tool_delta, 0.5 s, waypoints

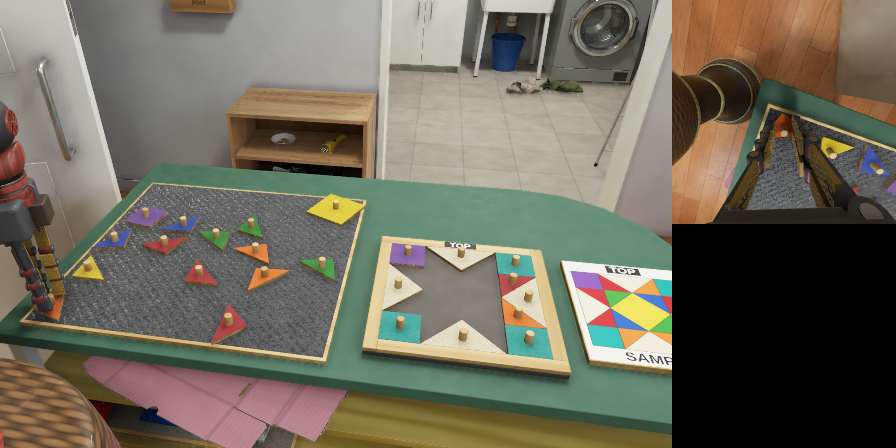R -458 542 639, 0 100 0, -22 0 98, 26. Camera 1430, -1 55 84, 100 1 0

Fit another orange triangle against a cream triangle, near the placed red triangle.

R499501501500500500482
